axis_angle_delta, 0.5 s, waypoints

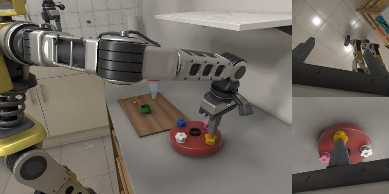R 346 -569 83, 5 20 -98, -98 18 -2, 0. L 372 405 322, 0 0 -100, 0 -100 0, 110. Base. Camera -189 -830 450, 65 65 -40, 69 -73 -7

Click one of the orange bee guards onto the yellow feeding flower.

right position: -0.1 0.1 -2.5; rotation: 0.17 0.95 0.27 0.9
left position: 0.2 -0.3 0.1; rotation: 0.81 0.59 0.01 0.2
base: 0.0 0.0 0.0
